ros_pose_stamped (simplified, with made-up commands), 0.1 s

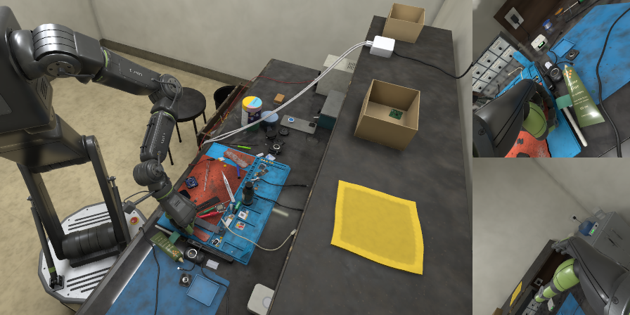R 533 -108 1246, 11 99 0, 99 -11 0, 96, tips 15 -12 123, 21 106 124, 4 106 125, -13 107 122, -28 104 102. L 334 400 760, 0 -1 -100, -79 -62 0, 0, tips 17 -35 106, 19 -54 108, 6 -43 67, -10 -40 59, -21 -40 54. Camera 783 390 1578, -62 25 -74, 34 94 3
right_pose: {position: {x: 0.5332, y: -0.1076, z: 1.2464}, orientation: {x: -0.525, y: -0.471, z: -0.527, w: 0.474}}
right_gripper: {position: 0.0960}
right_thumb: {thumb_x: 0.0149, thumb_y: -0.0120, thumb_z: 0.1231}
right_index: {index_x: 0.0211, index_y: 0.1056, index_z: 0.1242}
right_middle: {middle_x: 0.0039, middle_y: 0.1063, middle_z: 0.1253}
right_ring: {ring_x: -0.0125, ring_y: 0.1067, ring_z: 0.1216}
right_little: {little_x: -0.0281, little_y: 0.1043, little_z: 0.1022}
left_pose: {position: {x: 0.3345, y: 0.4005, z: 0.7605}, orientation: {x: 0.900, y: -0.437, z: 0.003, w: 0.002}}
left_gripper: {position: 0.0000}
left_thumb: {thumb_x: 0.0174, thumb_y: -0.0346, thumb_z: 0.1061}
left_index: {index_x: 0.0193, index_y: -0.0540, index_z: 0.1078}
left_middle: {middle_x: 0.0064, middle_y: -0.0434, middle_z: 0.0668}
left_ring: {ring_x: -0.0096, ring_y: -0.0403, ring_z: 0.0590}
left_little: {little_x: -0.0214, little_y: -0.0400, little_z: 0.0536}

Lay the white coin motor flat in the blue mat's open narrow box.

right_pose: {position: {x: 0.5333, y: -0.1074, z: 1.2463}, orientation: {x: -0.525, y: -0.471, z: -0.527, w: 0.474}}
left_pose: {position: {x: 0.3347, y: 0.3997, z: 0.7593}, orientation: {x: 0.899, y: -0.437, z: 0.003, w: 0.002}}
left_gripper: {position: 0.0001}
left_thumb: {thumb_x: 0.0174, thumb_y: -0.0376, thumb_z: 0.1045}
left_index: {index_x: 0.0190, index_y: -0.0509, index_z: 0.1054}
left_middle: {middle_x: 0.0064, middle_y: -0.0433, middle_z: 0.0647}
left_ring: {ring_x: -0.0097, ring_y: -0.0406, ring_z: 0.0584}
left_little: {little_x: -0.0213, little_y: -0.0404, little_z: 0.0524}
